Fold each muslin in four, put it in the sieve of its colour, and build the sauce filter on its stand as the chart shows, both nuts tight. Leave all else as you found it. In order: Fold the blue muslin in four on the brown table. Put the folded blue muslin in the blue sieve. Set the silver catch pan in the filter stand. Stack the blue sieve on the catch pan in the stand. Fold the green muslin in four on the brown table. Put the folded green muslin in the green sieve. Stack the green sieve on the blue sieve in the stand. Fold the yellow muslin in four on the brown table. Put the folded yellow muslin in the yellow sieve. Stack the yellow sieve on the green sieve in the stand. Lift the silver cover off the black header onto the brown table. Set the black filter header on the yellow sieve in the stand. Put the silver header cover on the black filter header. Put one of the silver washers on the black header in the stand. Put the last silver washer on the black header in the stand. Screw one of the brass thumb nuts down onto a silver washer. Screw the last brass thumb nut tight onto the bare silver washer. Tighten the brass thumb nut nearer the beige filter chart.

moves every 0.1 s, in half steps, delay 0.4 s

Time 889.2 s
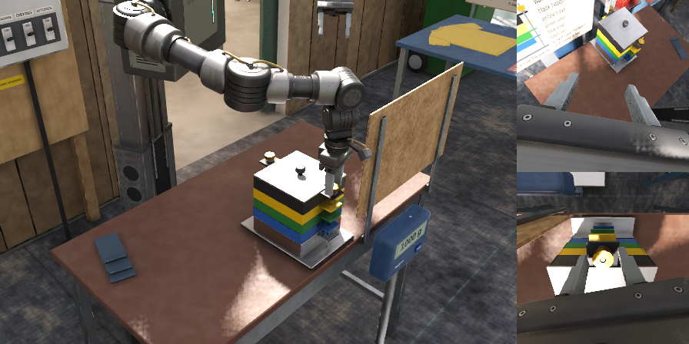C534 R549709541500600500457500410045e492628529 L558645658494571430400500508071e540599765

R500498500500370500500
R498500501500368500500
R498500501500368500500
R500500500499368498500
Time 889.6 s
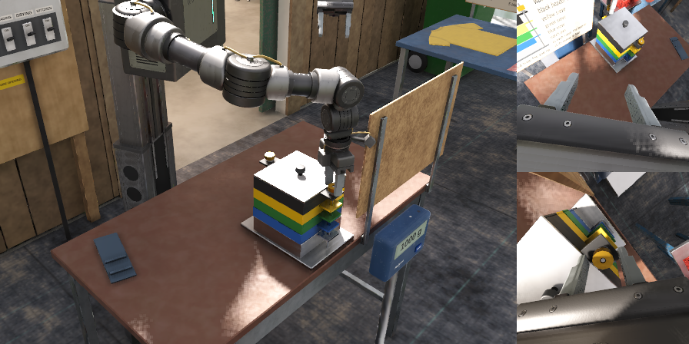C534 R549709541501600500543500410045e492625528 L558645658494571430400500508071e540599765

R500498500501368497500
R500498500500370500500
R498500501500368500500
R501500502500394500500
